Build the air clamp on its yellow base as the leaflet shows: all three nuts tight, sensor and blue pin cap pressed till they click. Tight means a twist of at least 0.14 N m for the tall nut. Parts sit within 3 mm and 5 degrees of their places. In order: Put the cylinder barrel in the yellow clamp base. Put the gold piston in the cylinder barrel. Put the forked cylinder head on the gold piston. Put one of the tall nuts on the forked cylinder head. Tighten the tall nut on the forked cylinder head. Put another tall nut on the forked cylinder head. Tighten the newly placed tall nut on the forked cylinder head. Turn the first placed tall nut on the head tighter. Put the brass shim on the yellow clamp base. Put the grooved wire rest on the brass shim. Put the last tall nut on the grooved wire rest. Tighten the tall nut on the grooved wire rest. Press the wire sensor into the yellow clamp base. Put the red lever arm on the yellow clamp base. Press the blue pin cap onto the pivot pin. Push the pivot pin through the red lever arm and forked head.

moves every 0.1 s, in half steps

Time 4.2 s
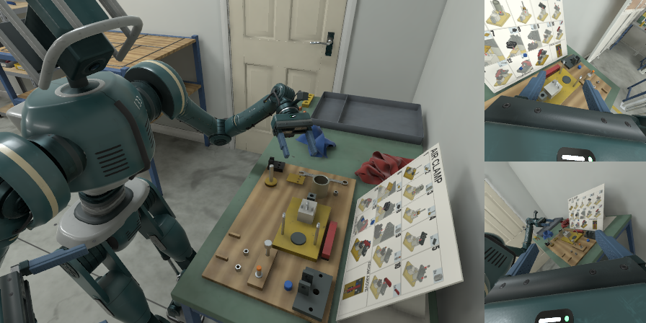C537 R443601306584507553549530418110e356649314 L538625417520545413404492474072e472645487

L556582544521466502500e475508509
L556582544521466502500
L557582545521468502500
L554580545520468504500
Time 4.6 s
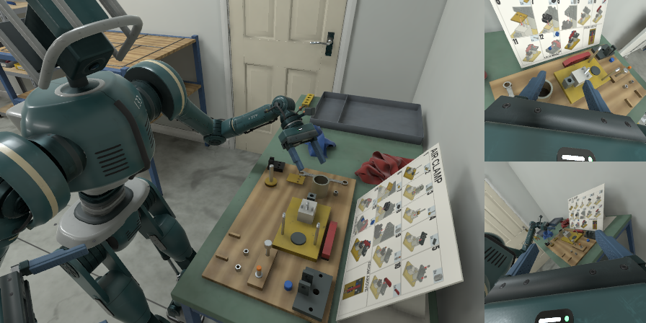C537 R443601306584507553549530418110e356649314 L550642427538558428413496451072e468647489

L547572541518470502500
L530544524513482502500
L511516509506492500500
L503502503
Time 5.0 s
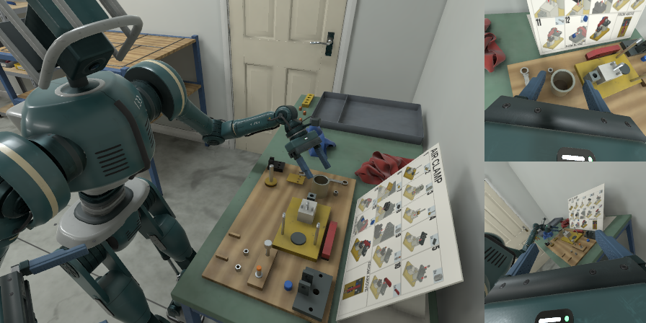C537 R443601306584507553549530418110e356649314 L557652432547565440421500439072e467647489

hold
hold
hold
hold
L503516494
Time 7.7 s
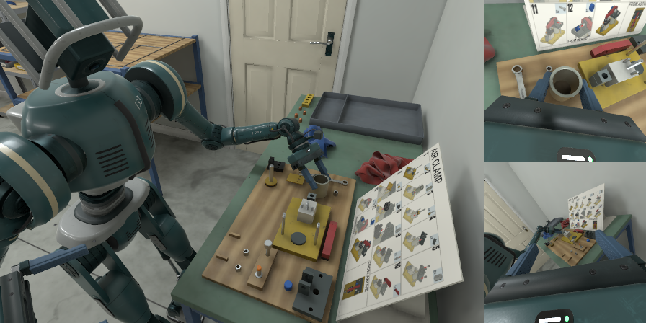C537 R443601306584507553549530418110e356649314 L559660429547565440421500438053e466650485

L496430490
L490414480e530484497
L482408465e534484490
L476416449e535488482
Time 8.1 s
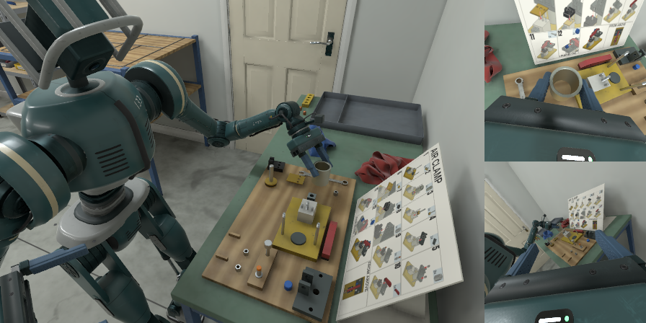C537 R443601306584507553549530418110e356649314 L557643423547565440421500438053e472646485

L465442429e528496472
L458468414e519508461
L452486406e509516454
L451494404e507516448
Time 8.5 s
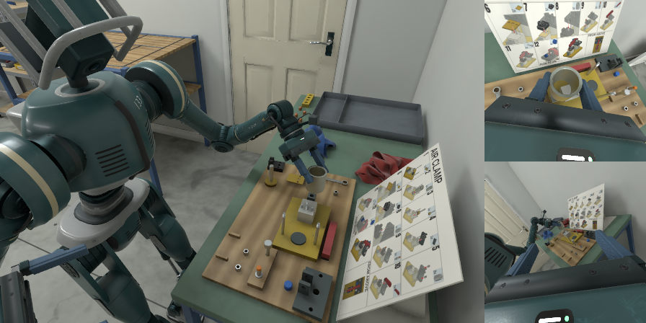C537 R443601306584507553549530418110e356649314 L548637405547565440421500438053e477647478

L451498404e507516445
L452502406e504516442
L455516408e496520445
L459536419e481522452
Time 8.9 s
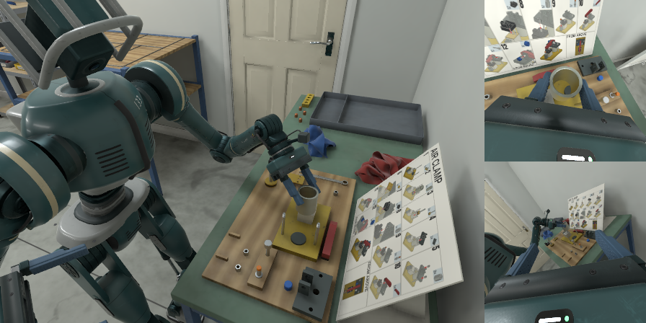C537 R443602306584507553549530418110e356649314 L538640386547565440421500438053e477651466

L470558440
L482572465
L491564484
L496544493
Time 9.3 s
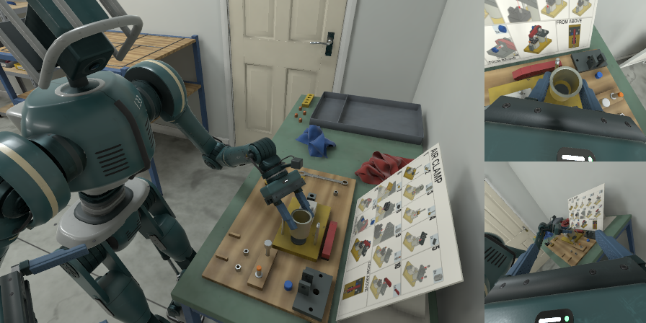C537 R443601306584507553549530418110e356649314 L535653379547565440421500439053e471655463

L499522499
L499510499
hold
L500500500
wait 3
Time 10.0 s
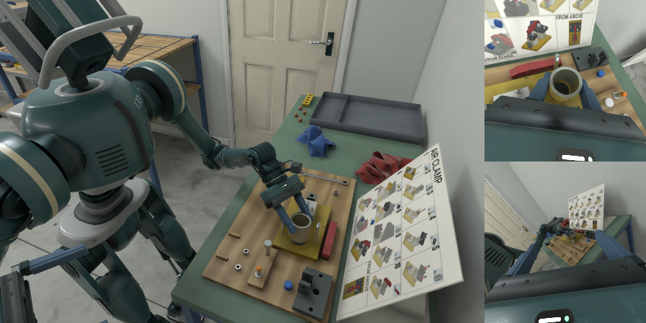C537 R443601306584507553549530418110e356649314 L535655379547565440421500439053e469656463

L501506501
L501514501
L499516501
L499514501
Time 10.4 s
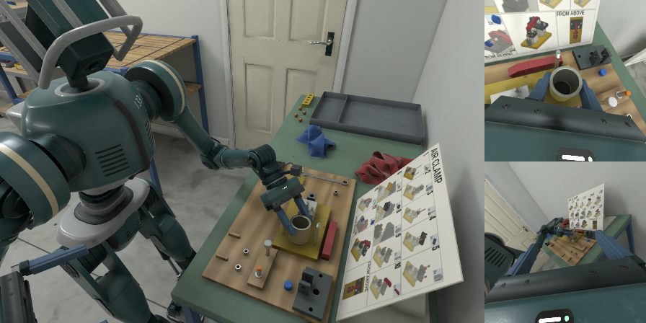C537 R443601306584507553549530418110e356649314 L535657379547565440421500439053e468656464

L500512500
L500512500
L500508500
hold
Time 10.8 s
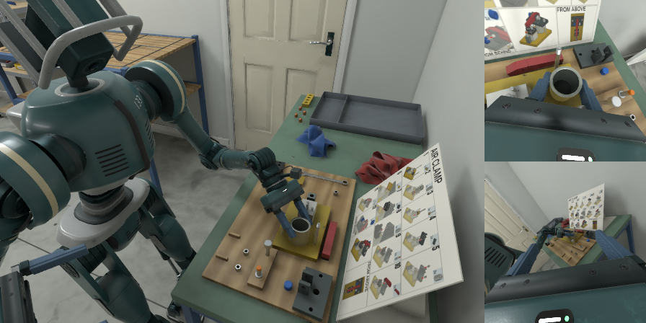C537 R443601306584507553549530418110e356649314 L535659379547565440421500439053e467657464

hold
L500500500500500500510
hold
hold
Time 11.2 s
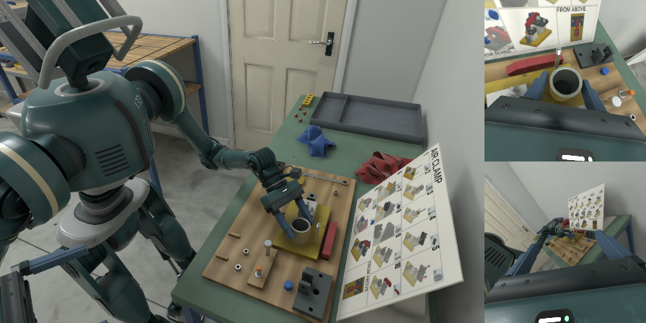C537 R443601306584507553549530418110e356649314 L535659379547565440421500439063e467657464

hold
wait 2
L500478500
L499454501
L497438508500502500500
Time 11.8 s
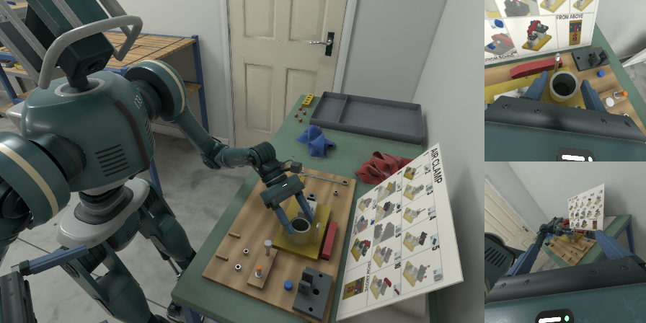C537 R443601306584507553549530418110e356649314 L535653379547565440421500439063e469656463

L496436520500504500469
L492436542500506500500e520486522
L485442564500510500500e511486542
L479464584500512500500
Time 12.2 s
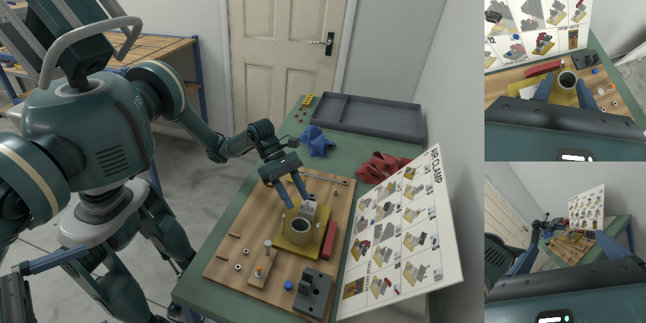C537 R443602306584507553549530418110e356649314 L532640389544564437418500443040e473653468

L477486597500512500500
L477498599501510501500
L477502599501510501500e448484585
L475504601500510500500e438484578
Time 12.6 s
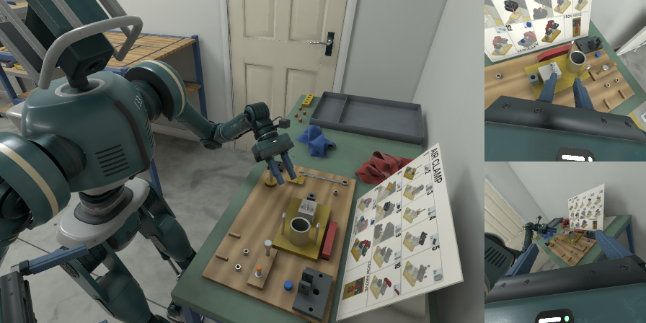C537 R443601306584507553549530418110e356649314 L527640410538565434414500450032e466650486

L476506602500510500500e431484570
L476512602500510500500e428486560
L477518599500512500500e424488547
L477526597500512500500e425492533
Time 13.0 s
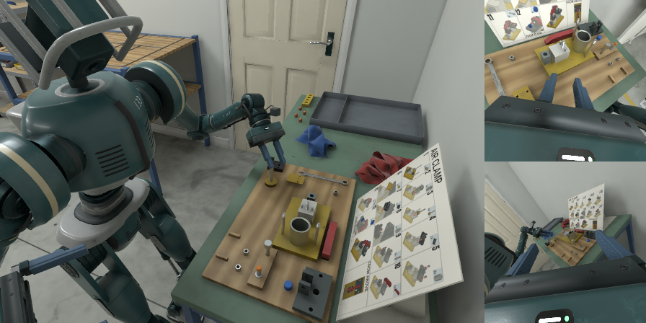C537 R443601306584507553549530418110e356649314 L522642430533564431410500457032e450647499

L480530591501510501500e434494522
L483528574501506501500
L489522553500504500500
L494514529
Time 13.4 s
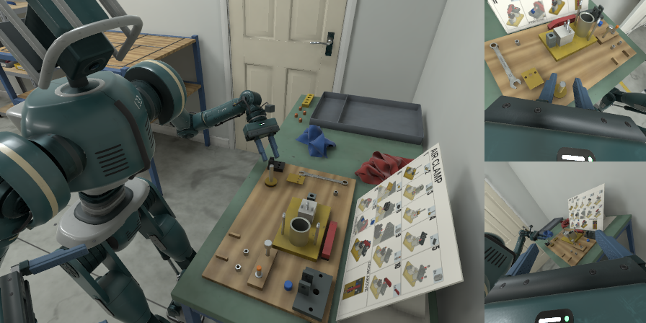C537 R443601306584507553549530418110e356649314 L519646444530564430408500461032e439646502

L497508511501502501500
hold
hold
hold
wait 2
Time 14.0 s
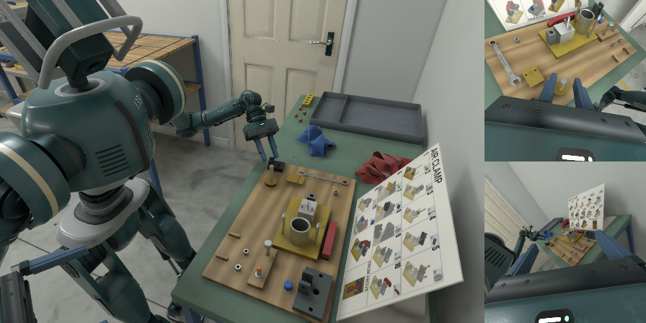C537 R443601306584507553549530418110e356649314 L518647445529565430408500462032e438646502

L502514496
L505530490
L505536488
L505534488
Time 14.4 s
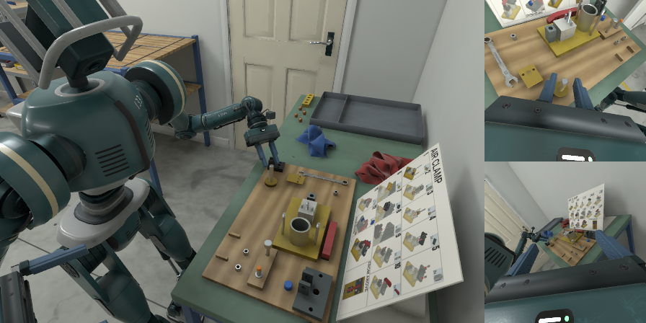C537 R443601306584507553549530418110e356649314 L519653443529565430408500462032e437647501

L505528490
L505522493499500499500
L502512496
hold
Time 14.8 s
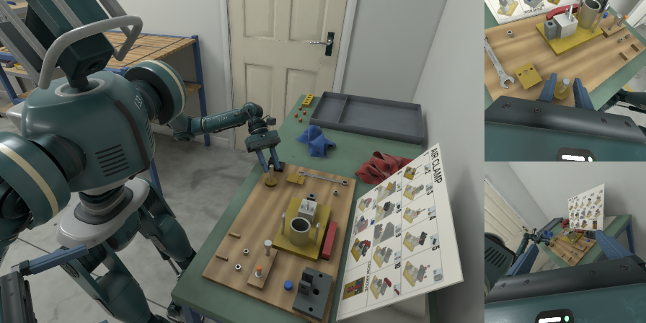C537 R443601306584507553549530418110e356649314 L520657441529564429408500462032e436648499

hold
L500500500500498500468
hold
L500500500500500500500
hold
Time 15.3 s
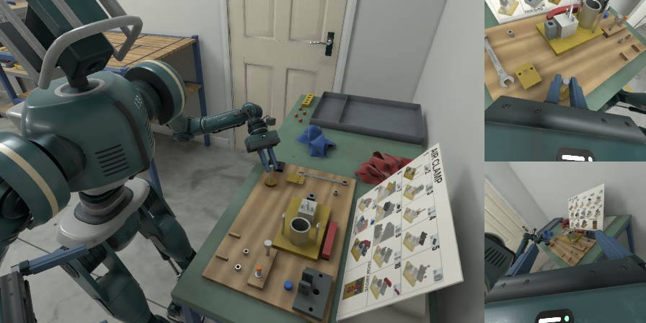C537 R443601306584507553549530418110e356649314 L520657441530564430408500461014e436649499

hold
hold
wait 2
L502480496
L504458486
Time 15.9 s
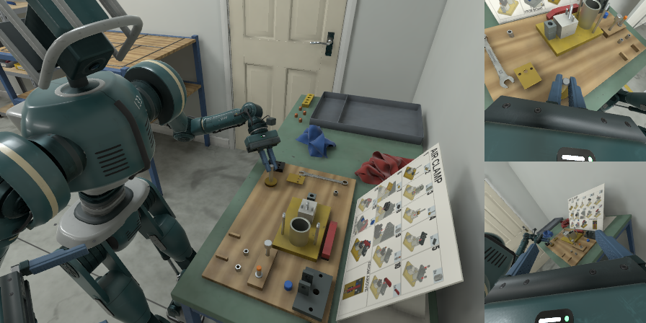C537 R443601306584507553549530418110e356649314 L520655441530564429408500461013e436648499

L507434469
L511422452
L514412444e584484500
L514412441
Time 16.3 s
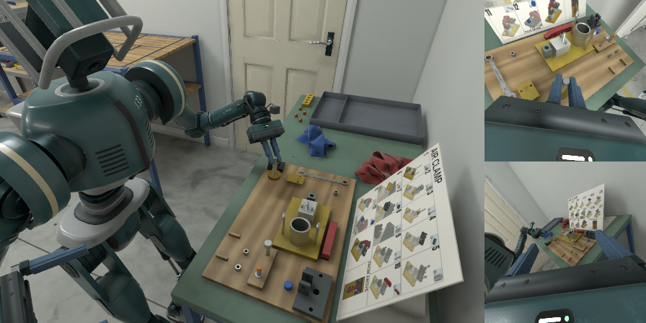C537 R443601306584507553549530418110e356649314 L522640432530565430408500461013e450645501

L516418431
L518430422
L520452409
L522474399e584492441
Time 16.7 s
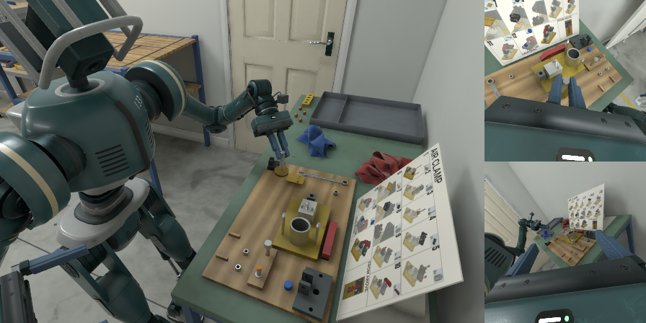C537 R443601306584507553549530418110e356649314 L526626416530565430408500461013e471639497

L524488395e573504423
L522494394e564506415
L522498394e555504412
L521504395e544504412
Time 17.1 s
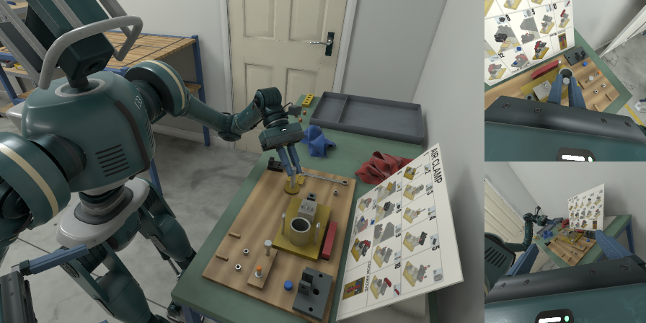C537 R443601306584507553549530418110e356649314 L531625395530565430408500461013e485639481

L519524408
L515542427
L511546455
L504538478
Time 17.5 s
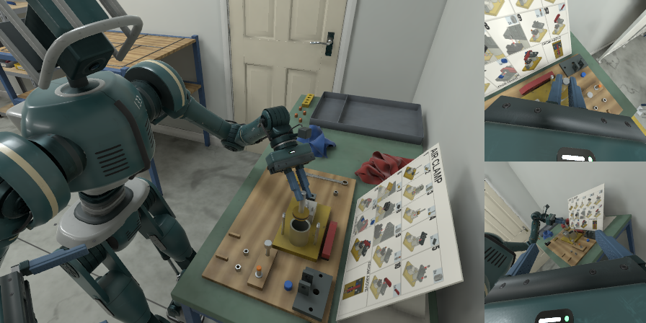C537 R443602306584507553549530418110e356649314 L535632379530565430408500461013e488641469

L500524492
L499510499
L500502500
hold
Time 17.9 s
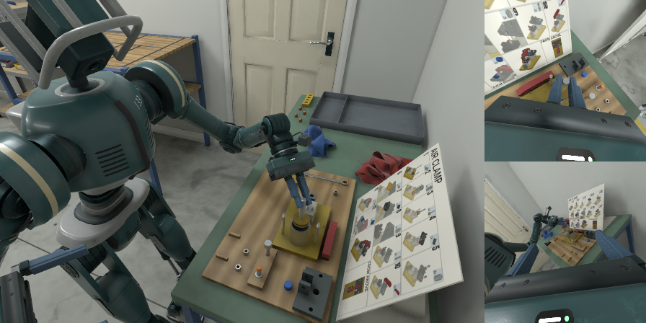C537 R443601306584507553549530418110e356649314 L535635378530565430408500461013e486643469

hold
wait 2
L499506501
L499514501
L499516501
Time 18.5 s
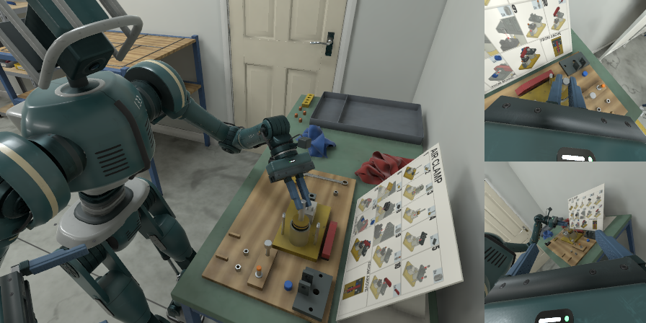C537 R443601306584507553549530418110e356649314 L535637378530564430408500461013e485643470

L500514500
L500512500
L500510500
L499506501
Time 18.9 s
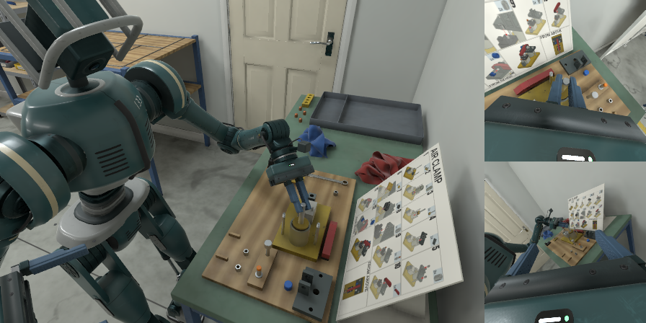C537 R443601306584507553549530418110e356649314 L535640378530564430408500461013e484644470

hold
hold
hold
L500512500
L500524500
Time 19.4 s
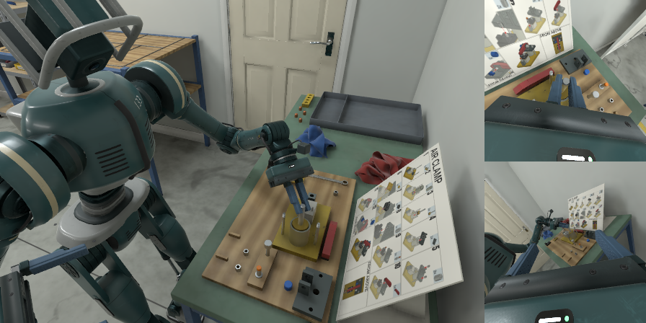C537 R443601306584507553549530418110e356649314 L535642378530565430408500461013e484645471

L500532500
L500532500
L500532500
L500530500
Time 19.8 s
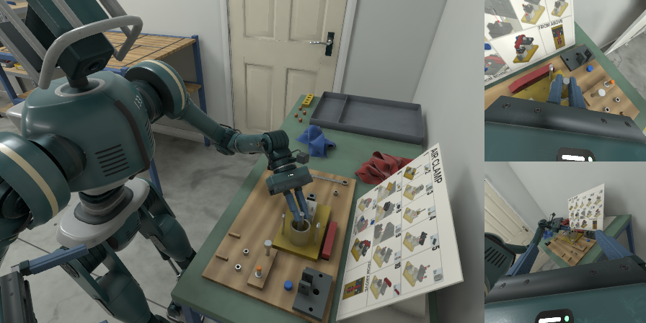C537 R443601306584507553549530418110e356649314 L535649378530565430408500461013e481647472

L500522500
L499516501
L499508501
hold
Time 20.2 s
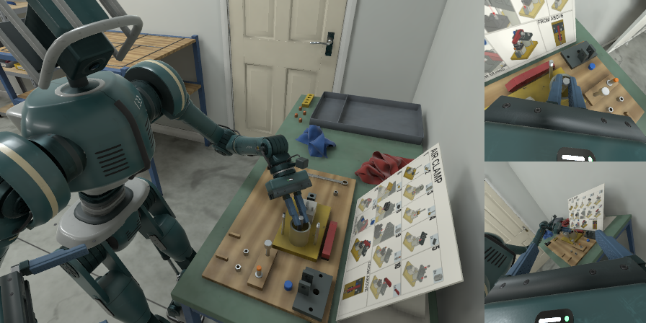C537 R443601306584507553549530418110e356649314 L535652379530564430408500461013e479648472

L500500500
hold
L500500500500500500510
hold
hold
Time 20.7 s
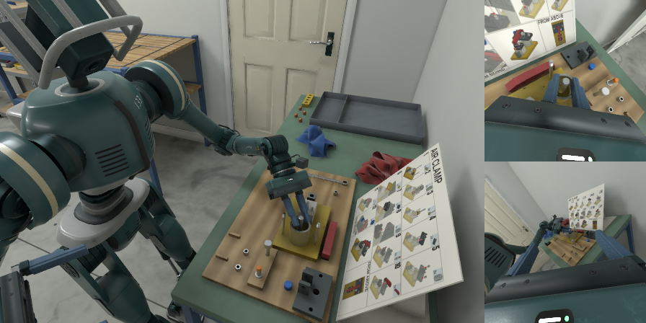C537 R443601306584507553549530418110e356649314 L535652378530564430408500461023e479648472

hold
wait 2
L500478500e509498492
L500456497e518492484
L500450482501492501500
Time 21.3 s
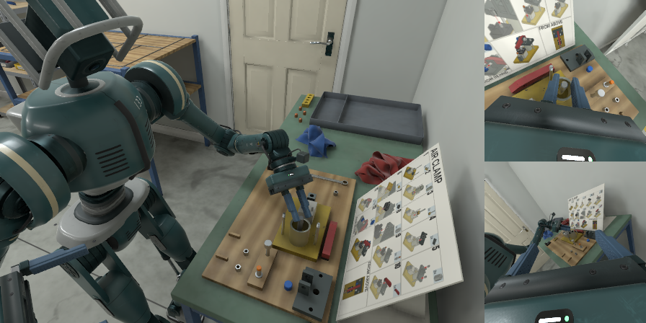C537 R443601306584507553549530418110e356649314 L535646378530565430408500460023e481647471

L496464463503480503532
L494482446504470502500
L493494436504464502500
L492498432501462501500
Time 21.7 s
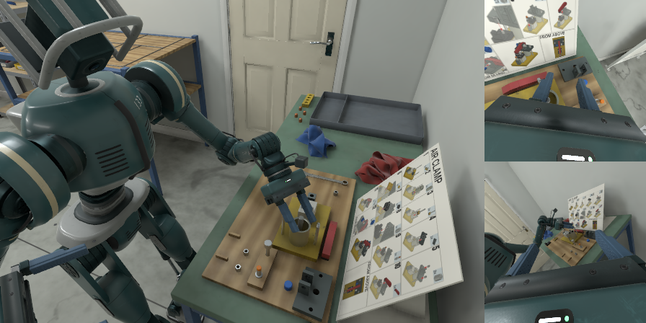C537 R443601306584507553549530418110e356649314 L534643366543567440419499441050e484647458

L492500434500462500500e503500422
L490506439500464500500e534470454
L490514441499466499500e576426485
L494530449499466499500e594396493
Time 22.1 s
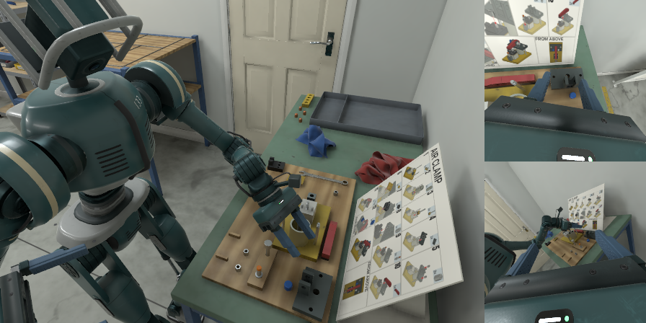C537 R443601306584507553549530418110e356649314 L532645353558566453437500422055e491641447

L497542457499464499500e582390474
L498544464499466499500e553410457
L497538470499472499500e528436450
L497526481499482499500e515460463
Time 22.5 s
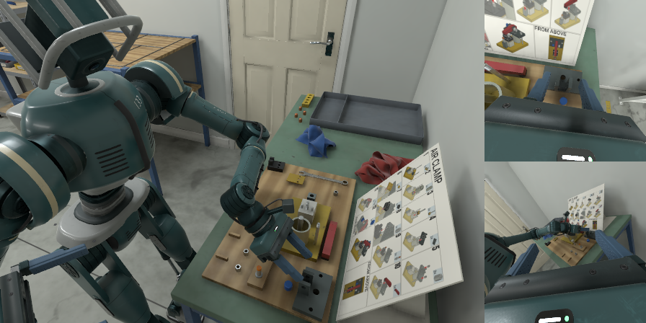C537 R443601306584507553549530418110e356649314 L531653346568565467456500410055e503622439

L499512493e508476482
L499504499499498501500e507484496
Le507484499
hold
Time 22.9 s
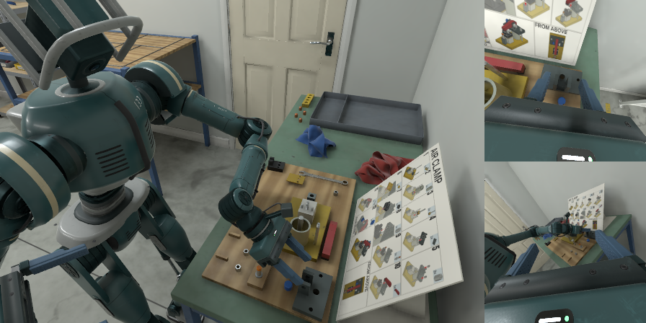C537 R443602306584507553549530418110e356649314 L531654345569565468458499409055e505618437

Le506484500
hold
L501500501
hold
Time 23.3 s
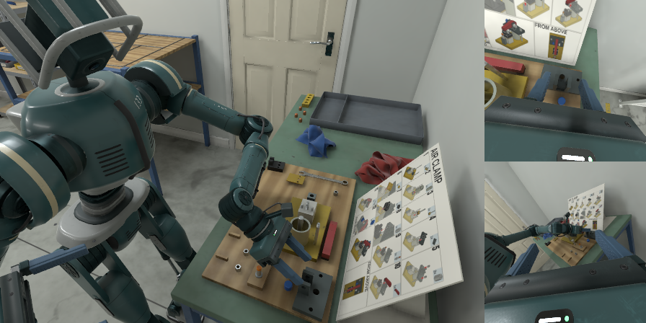C537 R443601306584507553549530418110e356649314 L531654346569565468458499409055e505616437

hold
L506518497e503492494
L512536495e505484490
L516544494503500500500e503484489
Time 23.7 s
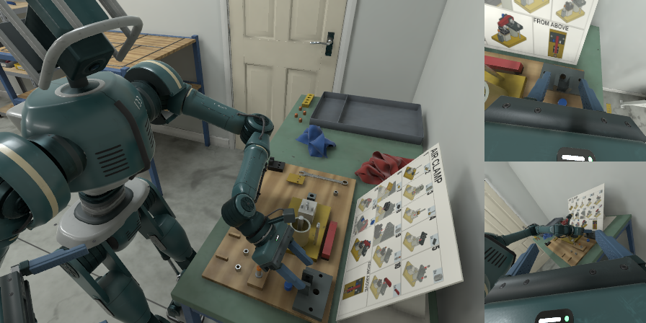C537 R443601306584507553549530418110e356649314 L533659345569565468458500409055e506615436

L514540495e502486487
L510534496e502490490
L509526498e500494494
Le500496497
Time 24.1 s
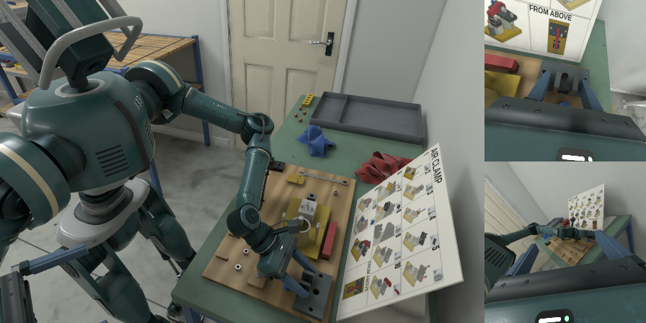C537 R443601306584507553549530418110e356649314 L535665344569565468458500409055e506613434

L501504499
hold
L500500500500500500460
L500498500500500500460
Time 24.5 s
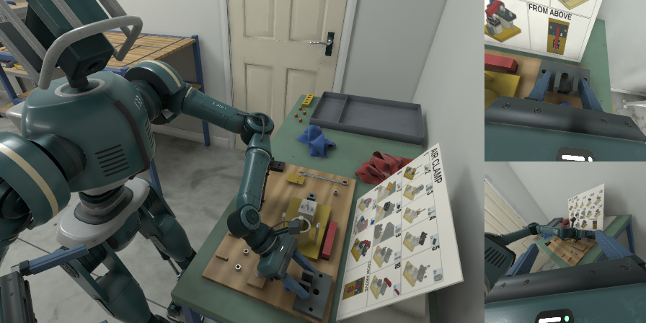C537 R443601306584507553549530418110e356649314 L535666344569565468458500409049e506612434

L500500500500500500460
L500500500500500500460
L500500500500500500462
hold
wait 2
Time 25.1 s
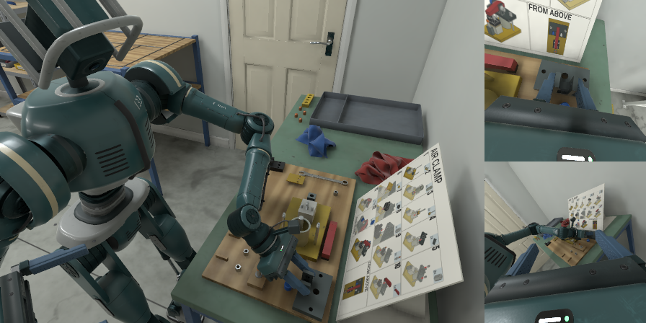C537 R443601306584507553549530418110e356649314 L535665344569565468458500409038e506612434

L500484503501506501500
L500466506501512501500
L504452510504522502500
L499452514506532503500
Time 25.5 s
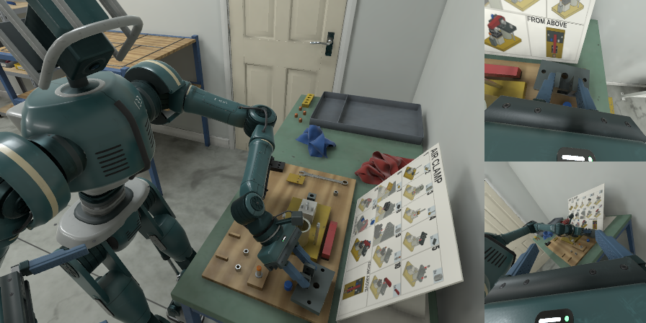C537 R443601306584507553549530418110e356649314 L535659346563567462448501415038e508609438

L501452516504536504500
L499452517504536504500
L499452517506534503500
L496454517507534505500e509448546
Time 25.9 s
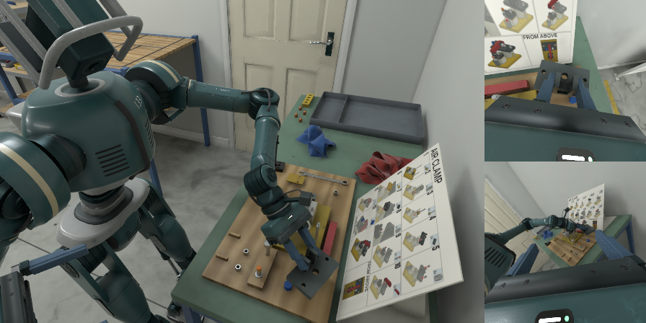C537 R443601306584507553549530418110e356649314 L535649349549571450427501431038e511600449

L498454518505536506500
L499454520505536506500
L499456520504536504500
L499460523503536503500
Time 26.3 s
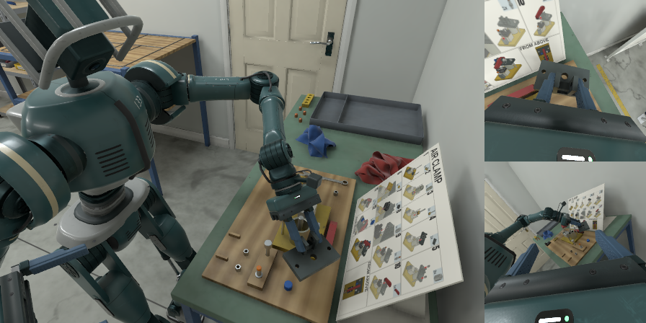C537 R443601306584507553549530418110e356649314 L534640353531575441412500453038e512590458

L500468527503536503500
L500474533501536501500
L501480537499536501500
L502486541497536503500
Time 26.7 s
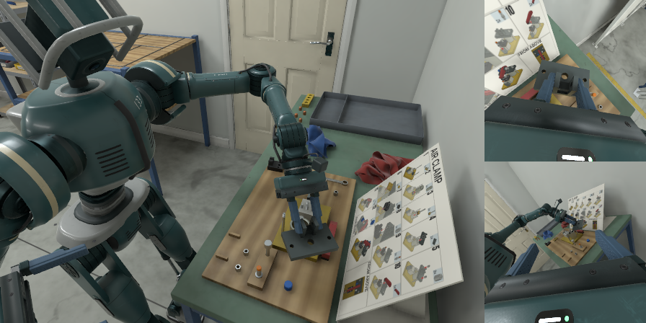C537 R443601306584507553549530418110e356649314 L534635360514575435403498477038e511588467

L505492544496536501500
L503496545496536501500
L503498548493536501500
L502496547492536500500
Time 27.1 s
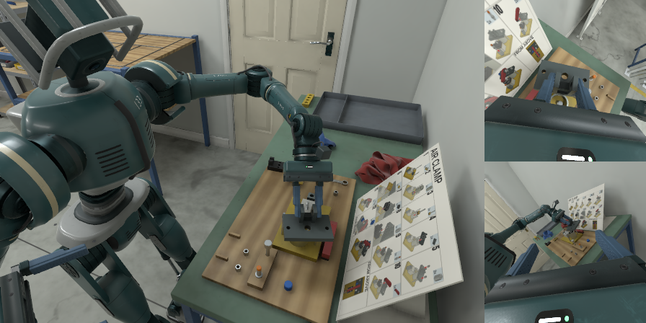C537 R443601306584507553549530418110e356649314 L535634370496572431400497503038e508592475

L503498548492536500500
L503496548490536501500
L503496548487536501500
L503498545489532499500
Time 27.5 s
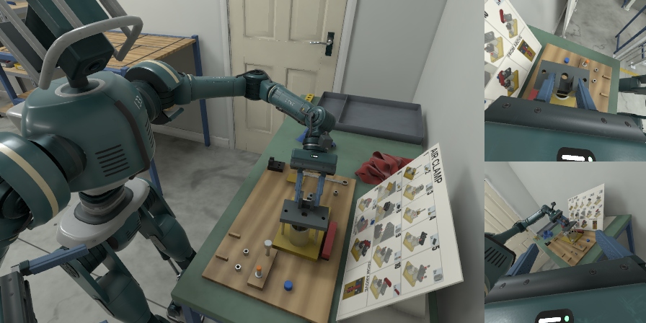C537 R443601306584507553549530418110e356649314 L536634380477567429404498529038e506597480

L501506534492524500500
L500512521494516500500
L499512511
L500504503497502500500
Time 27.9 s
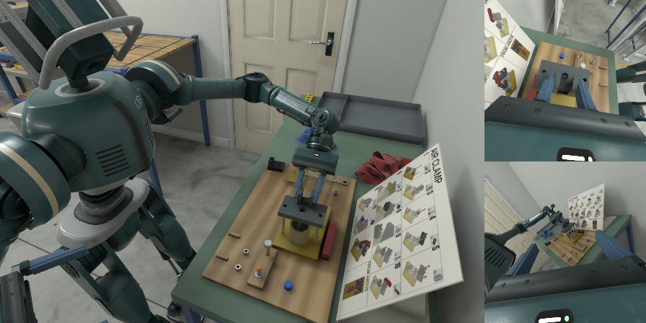C537 R443601306584507553549530418110e356649314 L536636384471565430407499538038e505600481

hold
hold
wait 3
L499506501
L497514500499502499500
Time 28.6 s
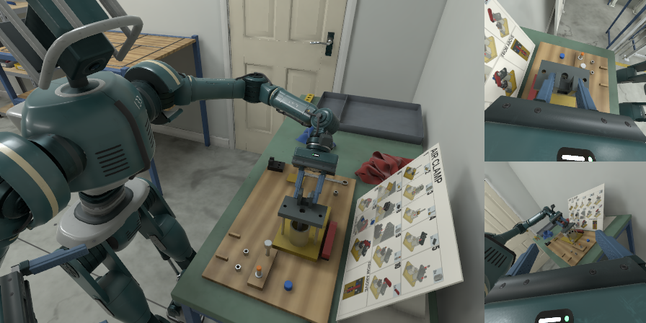C537 R443601306584507553549530418110e356649314 L536637384471564429407500538038e505600481

L497520500
L500518500
L501522501
L500526500
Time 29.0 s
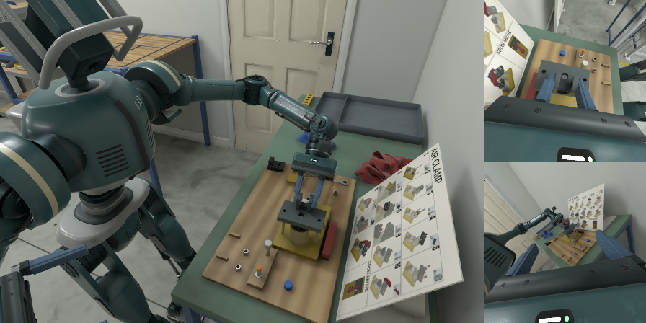C537 R443601306584507553549530418110e356649314 L536641384471564429408500539038e505602481

L500526500e500504497
L500520500
L500510500
hold
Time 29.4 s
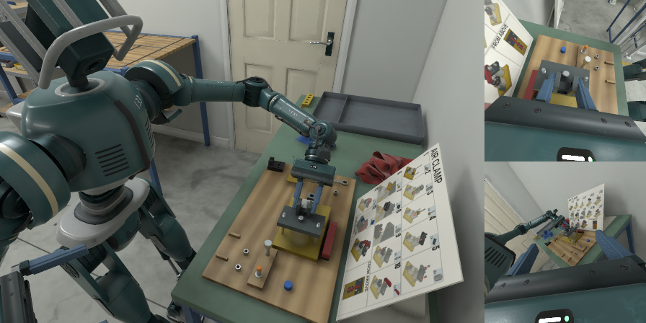C537 R443601306584507553549530418110e356649314 L536646384471564429408500539038e505603481

hold
L500500500501500501510
L500500500501500501508
L499500499500500500500
